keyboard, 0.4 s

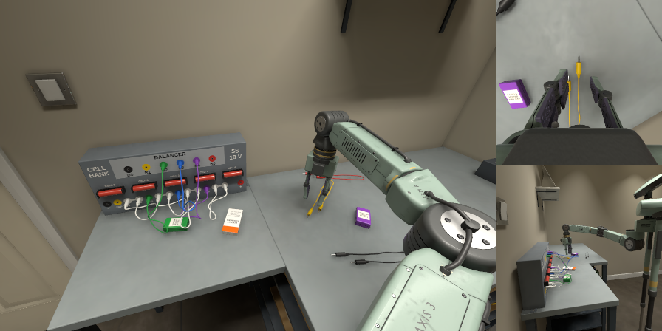R 218 448 531, -5 100 -7, -85 0 53, 38. Base. Camera 518, 0 53 85, 100 0 0

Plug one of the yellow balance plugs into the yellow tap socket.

> a7 f16 s9 i1 l1 x16
